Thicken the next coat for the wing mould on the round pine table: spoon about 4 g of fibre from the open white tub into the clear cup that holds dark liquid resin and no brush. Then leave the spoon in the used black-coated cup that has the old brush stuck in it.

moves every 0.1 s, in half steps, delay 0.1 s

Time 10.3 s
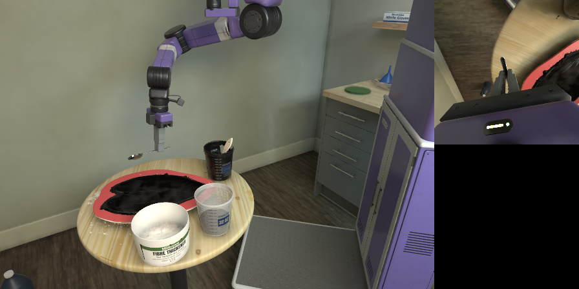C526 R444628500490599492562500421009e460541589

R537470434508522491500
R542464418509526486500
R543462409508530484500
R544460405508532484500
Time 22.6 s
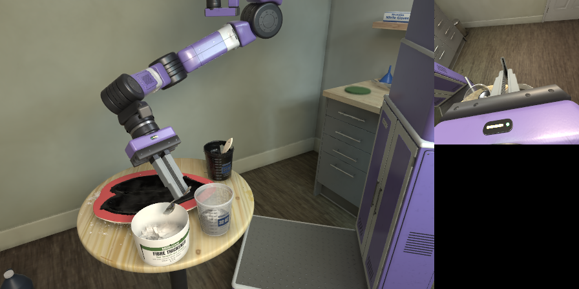C526 R479600385551570449429500429009e460557504

R495566508493500493500e517540506
R497554505497500498500
R496542507502500504500
R496530510506500509500
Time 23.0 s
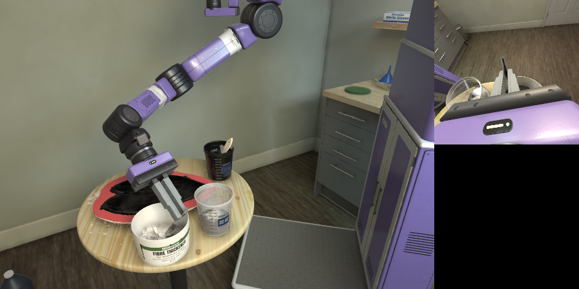C526 R477615386554564446429500429009e464566506

R494522510511500512500
R490516512515500514500
R490514512515500517500
R493510512515500517500
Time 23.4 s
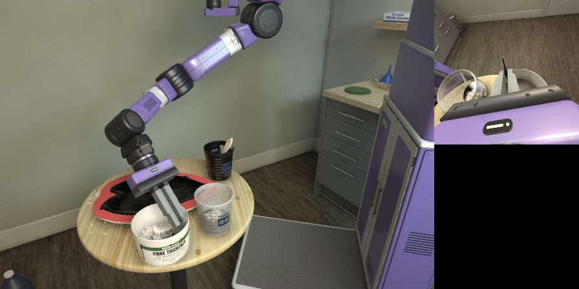C526 R475621388549572451429500429009e463564504

R494506510515500514500
R497498505513500513500
R502490501515500514500
R508486495517500518500
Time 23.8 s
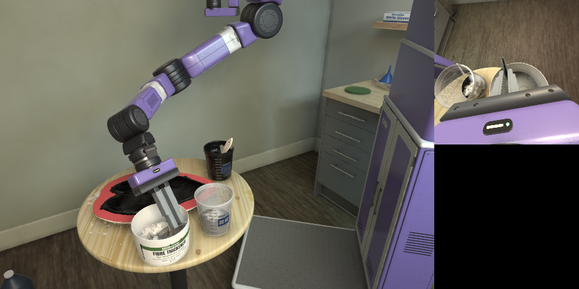C526 R474623390540582459429500429009e462559501

R513488491519500519500e504452456
R515490491522500521500
R513490491524500525500
R511490490526500526500
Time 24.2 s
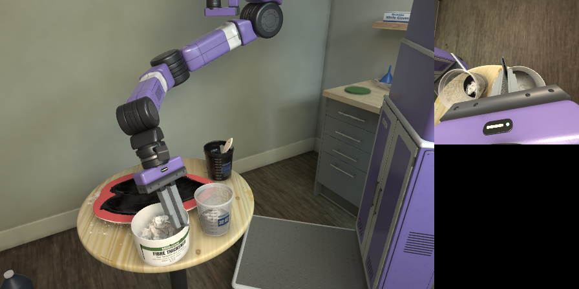C526 R476621388528592472429500429009e463550492

R511486490524500525500
R509476489519500522500
R509466489515500517500
R508458491511500512500
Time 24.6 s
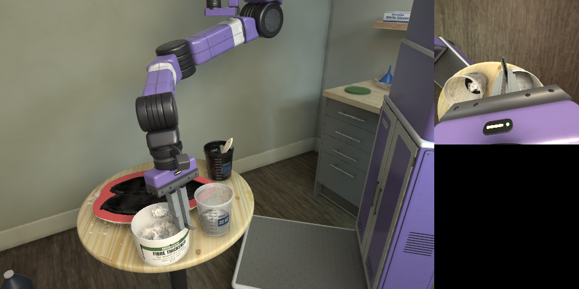C526 R478618386510599489429500429009e471541478

R506456490508500510500
R505464492506500506500
R505476496504500505500
R503488499
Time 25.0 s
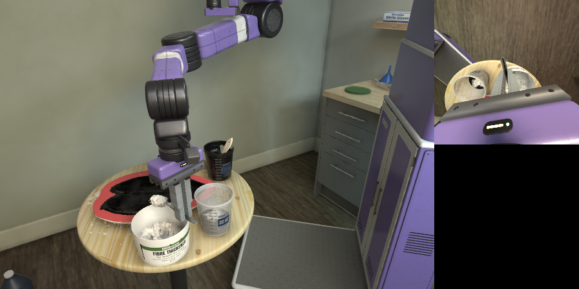C526 R479610383503600496429500429009e476535471

hold
hold
hold
hold
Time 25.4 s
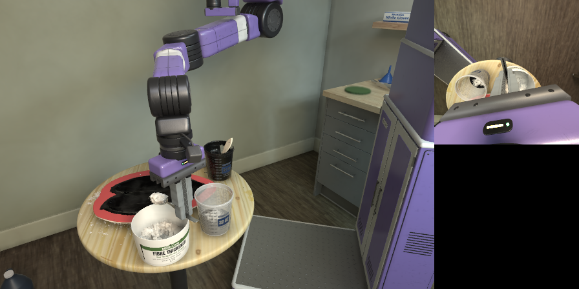C526 R479609383502600497429499429009e477534470

R513496506
R529496511e492494505
R549496519
R565494525499500497500
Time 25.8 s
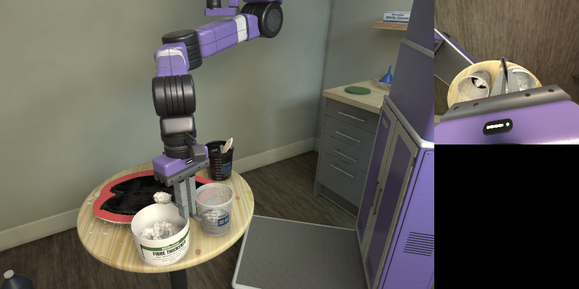C526 R482609384502600497429499429009e476533471

R574494528
R578494530499500497500
R578496530499500497500e493500507
R579496529498500496500
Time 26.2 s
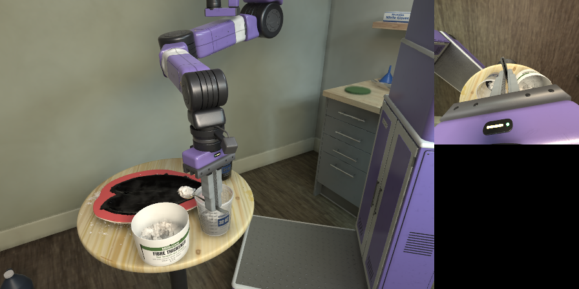C526 R498609389503600496429499429009e473535474

R570492523494500494500
R557490519492500490500
R533488511485500483500
R515486507479500477500
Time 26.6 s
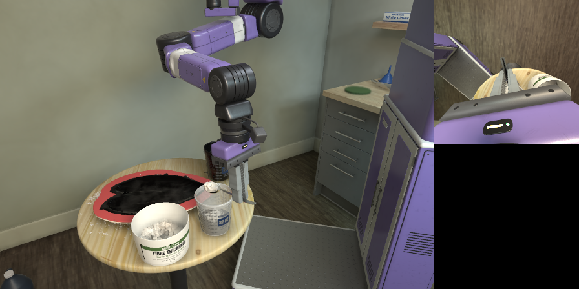C526 R513608394507599492429499430009e471536477

R504484505476500475500
R501484506474500474500e461542573
R496484507472500473500e465546577
R493482507472498473500
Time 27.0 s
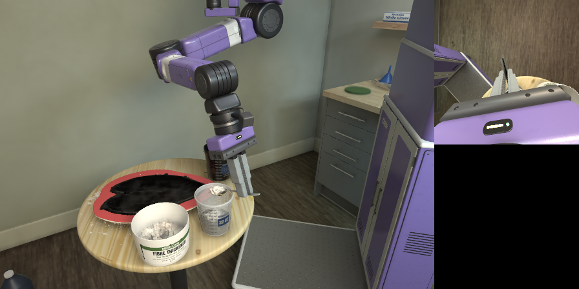C526 R514605395525594475429500430009e462544490

R491484511474498474500
R489486514474500474500
R486486515474500474500
R484486518474500474500
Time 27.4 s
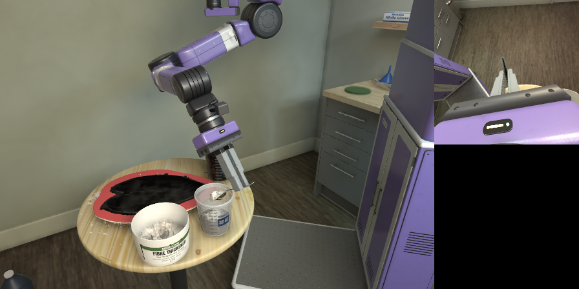C526 R512602397543579457429499429009e458557508

R484486521475500472500
R482486522475500472500
R482486522474500474500e527562562
R482488522476500478500
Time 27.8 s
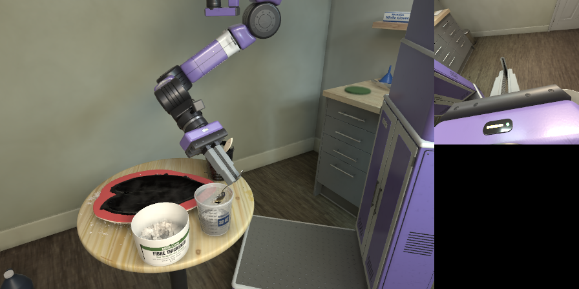C526 R508599401557559443429500430009e462572524

R487490518483500482500
R493492512489500488500
R497494505494500494500
hold
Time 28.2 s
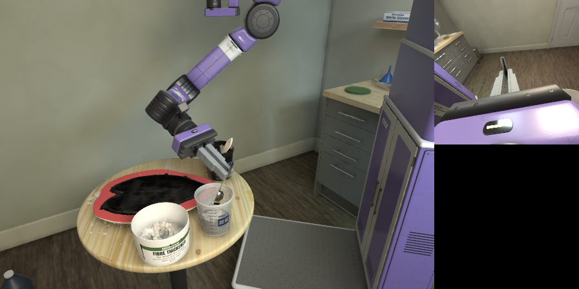C526 R505598405564542435429500430009e467582533

hold
hold
hold
R501498503
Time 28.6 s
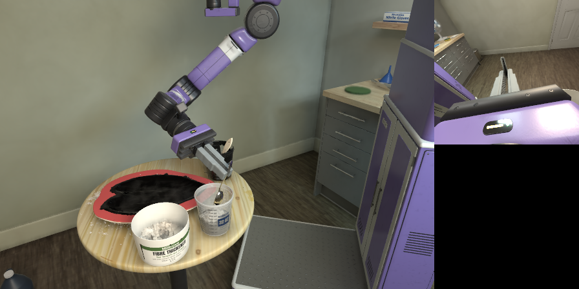C526 R505598405564541435429500430009e468583533

R502498501
R507496497504500505500
R511496493510500511500
R517492487517500518500
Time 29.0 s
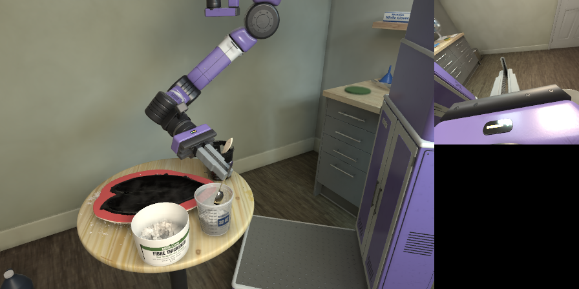C526 R505598404564542436429500430009e467582533

R520486484522500521500
R520474487523498524500
R518464497519494522500e465420450
R511462524512486515500e474440477
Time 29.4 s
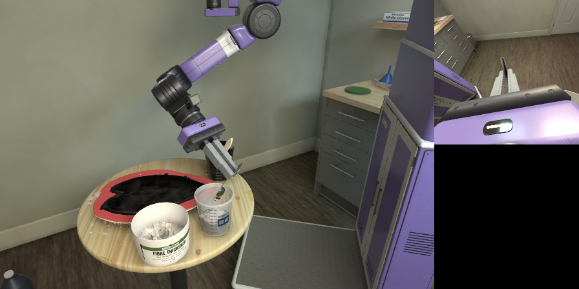C526 R509595401556561444429500429009e459568523

R506464551504478505500e483468508
R501474577499468497500e490496534
R496484597497460493500e494510546
R492488606495458492500e498514551
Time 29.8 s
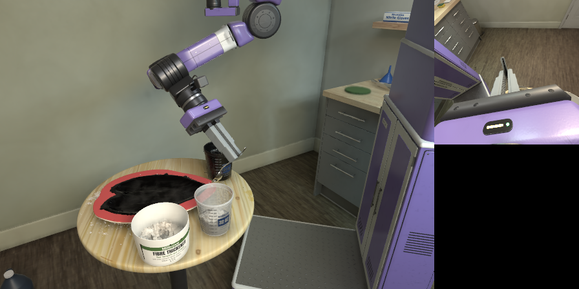C526 R510588411560567456441500419009e455560523

R490488610495456492500e501512548
R487490610496454491500e500508540
R484492611499454490500e499506532
R483490610499456490500e499502528
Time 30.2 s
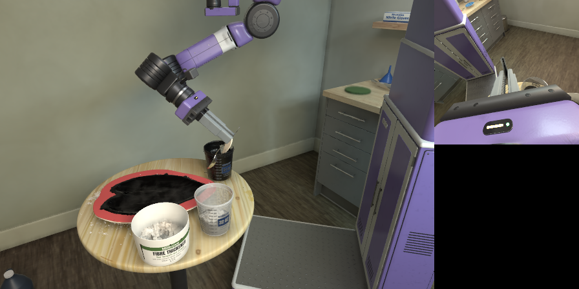C526 R508586434575562476470499405009e455562534

R485490609499456490500e498498525
R493492609501454491500e498498518
R503492608502452489500e492484516
R515490607502452489500e481456519
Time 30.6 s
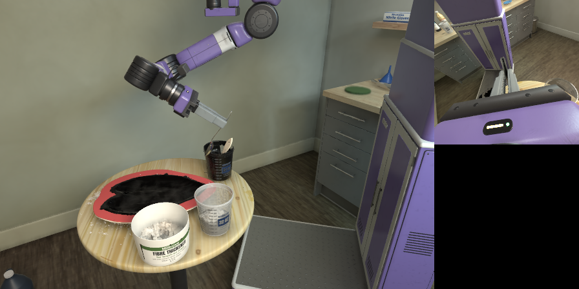C526 R504585458582556502503500400009e454563540

R526490604502452489500e473434516
R527492595504456490500e479444508
R524494579504462493500e486462503
R519494557503472495500e489470498
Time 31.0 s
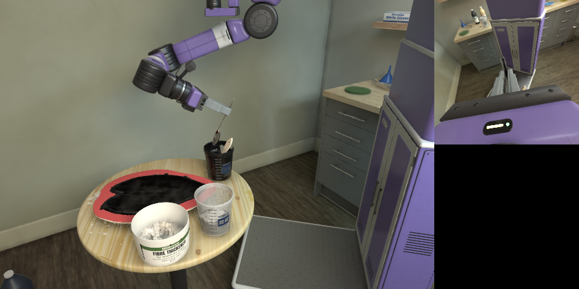C526 R509584480581550532537500407009e450552544

R513494536502482497500e492476497
R507496519e497486498
hold
hold
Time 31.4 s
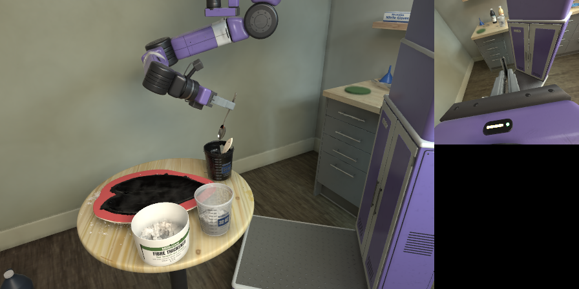C526 R511583489576547544550500413009e448547544

hold
hold
R500510500
R500528500501500498500e504514498
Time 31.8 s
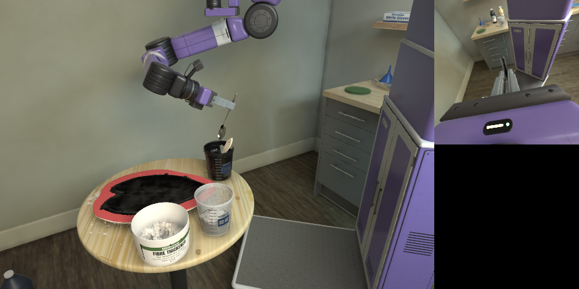C526 R511583489576547544550500413009e448547544

R500548500500500496500e501504491
R498566499503500495500e503510488
R495576497503500495500e510530485
R495576497503500495500e514542485
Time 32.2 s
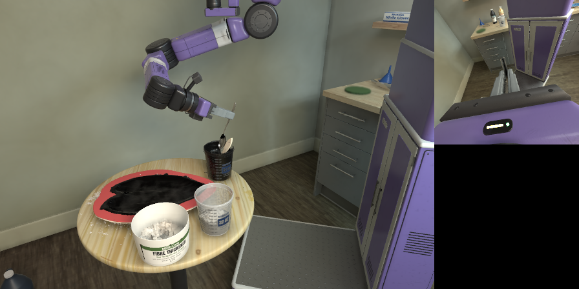C526 R511593489578544545550500413009e449549542

R497564498e513536487
R498548499500500500500e511526490
R499532502e508516495
R501518503500500500500e504510498
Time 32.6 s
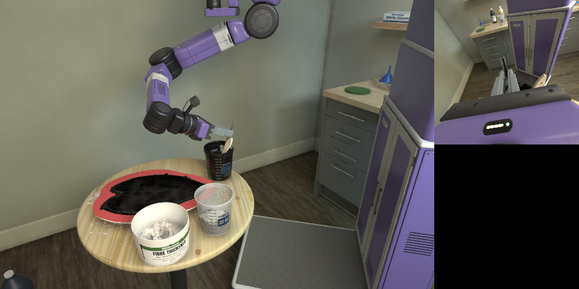C526 R510608488579541545550500413009e452557539

R502508501e501504498
hold
hold
R502496501500500500510
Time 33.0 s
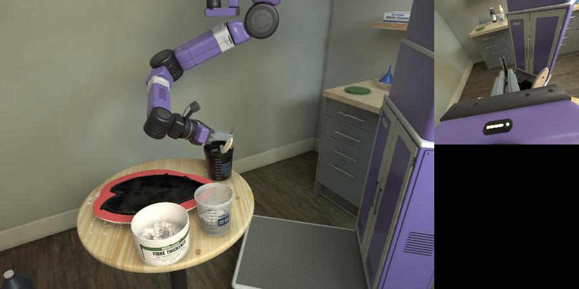C526 R510611488579541545550500413009e453559539

hold
hold
hold
R500496500
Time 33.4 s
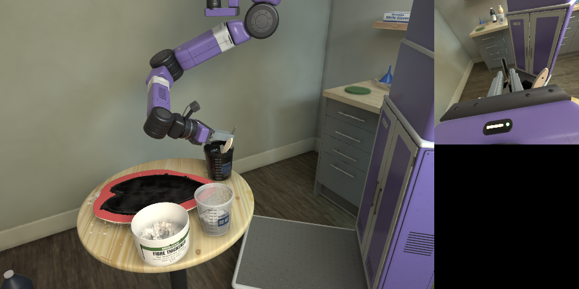C526 R510611488579541545550500413019e453559539

R490490494e491478487
R476482485e485460479
R462466478e486458474
R452450475e488460478
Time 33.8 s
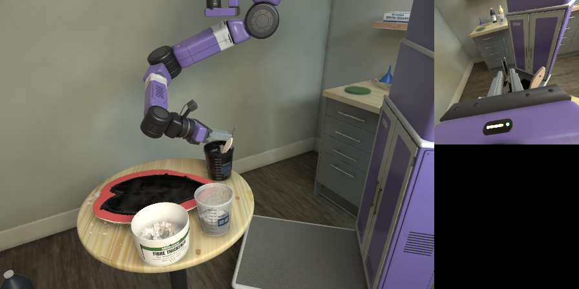C526 R507609486579541545550500413019e451554536

R455434474e488458481
R462426478e489456484
R474432486e491464487
R484448492e494474494
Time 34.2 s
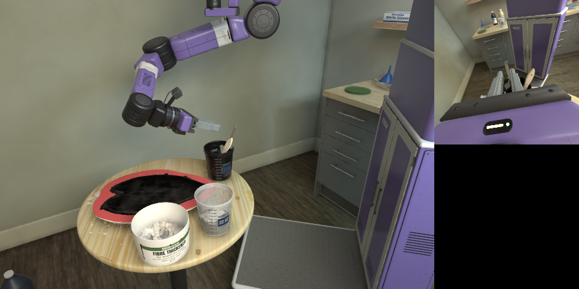C526 R497596481579541545550500413019e448545532

R495470497e497484498
hold
hold
hold
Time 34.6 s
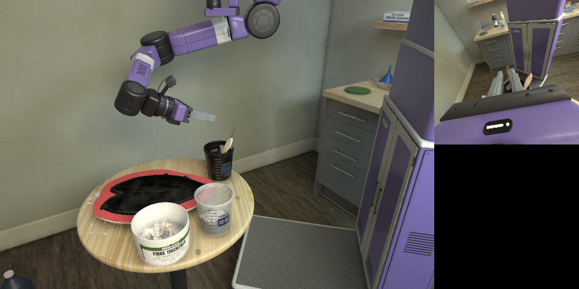C526 R495589479579541545550500413019e447541531

hold
hold
hold
hold
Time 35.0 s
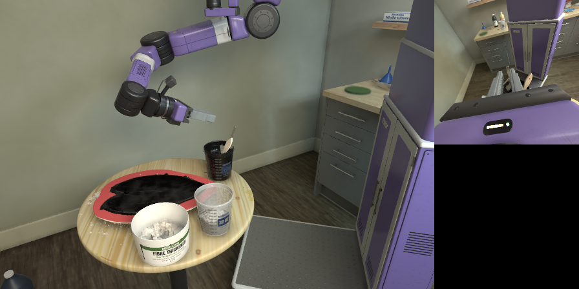C526 R495589479579541545550500413019e447541531

hold
hold
hold
hold
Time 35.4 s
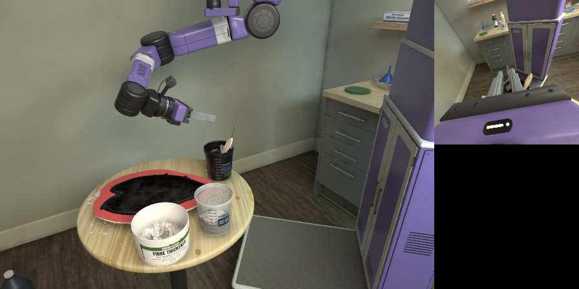C526 R495589479579541545550500413019e447541531

hold
hold
hold
hold
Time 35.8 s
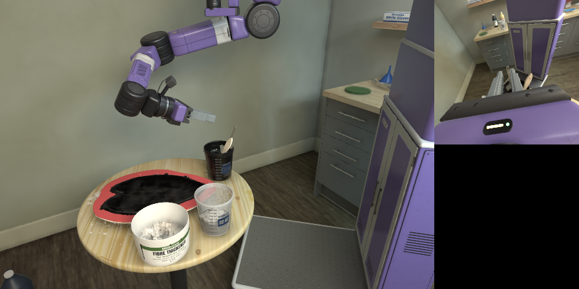C526 R495589479579541545550500413019e447541531

done
